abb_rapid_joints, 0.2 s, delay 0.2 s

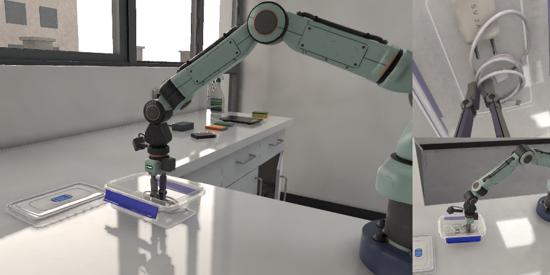R joints -18 63 -2 71 -2 46 16, 464 142 28, 0 0 -100, 4 -100 0, 5. Camera -31 643 326, 58 -78 -21, -80 -60 3
MoveAbsJ [-17.7,62.8,-1.6,71.4,-1.9,46.0,16.3], vmax, fine, tool0;
g_MoveTo 5.4;

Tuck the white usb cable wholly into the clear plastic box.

g_MoveTo 25.6;
